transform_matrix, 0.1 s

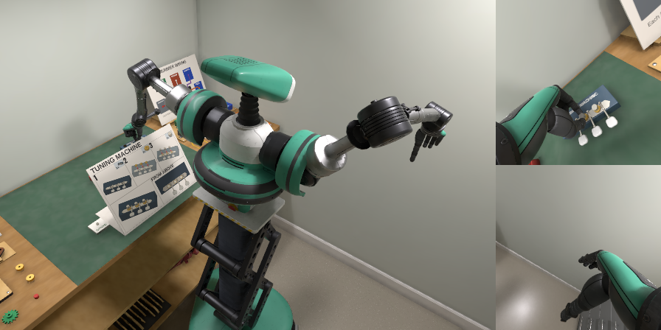R 391 -449 419, 0 0 -100, 100 0 0, 96, tips 15 -12 123, 21 106 124, 4 106 125, -13 107 122, -28 104 102. L 113 774 57, -1 -1 -100, -6 -100 1, 0, tips 15 -37 124, 16 -59 126, 7 -45 63, -10 -42 56, -22 -42 51. Base. Camera -746 -526 1092, 64 44 -62, 60 -80 5
right matrix: 0.000 1.000 -0.003 0.391 1.000 0.000 0.000 -0.449 0.000 -0.003 -1.000 0.419; gripper: 0.096; thumb: 0.015 -0.012 0.123; index: 0.021 0.106 0.124; middle: 0.004 0.106 0.125; ring: -0.013 0.107 0.122; little: -0.028 0.104 0.102
left matrix: 0.998 -0.063 -0.013 0.113 -0.063 -0.998 -0.007 0.774 -0.012 0.008 -1.000 0.057; gripper: 0.000; thumb: 0.015 -0.037 0.124; index: 0.016 -0.059 0.126; middle: 0.007 -0.045 0.063; ring: -0.010 -0.042 0.056; little: -0.022 -0.042 0.051
base: 0.000 0.000 0.000

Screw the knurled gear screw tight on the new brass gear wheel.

right matrix: 0.000 1.000 -0.003 0.391 1.000 0.000 0.001 -0.450 0.001 -0.003 -1.000 0.419
left matrix: 0.996 0.087 -0.012 0.115 0.087 -0.996 -0.004 0.774 -0.012 0.003 -1.000 0.059; gripper: 0.001; thumb: 0.015 -0.036 0.124; index: 0.016 -0.060 0.126; middle: 0.006 -0.044 0.063; ring: -0.011 -0.042 0.057; little: -0.022 -0.041 0.052
